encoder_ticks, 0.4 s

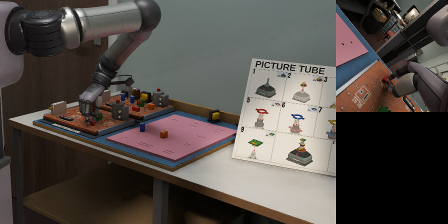R joints 105 44 44 103 133 72 53, 346 -146 46, -3 1 -100, -95 32 4, 3, tips 13 29 104, 13 51 106, 6 38 53, -8 36 47. Torso joints 741. Base. Camera -1088 -855 550, 91 29 -28, 31 -95 3
3248,2545,2546,3221,3564,2868,2653,3,13,29,104,13,51,106,6,38,53,-8,36,47,741,0,0,2048

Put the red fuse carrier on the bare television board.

3335,2589,2530,3253,3499,3013,2514,14,13,21,104,13,59,105,6,36,57,-8,34,51,742,0,0,2048
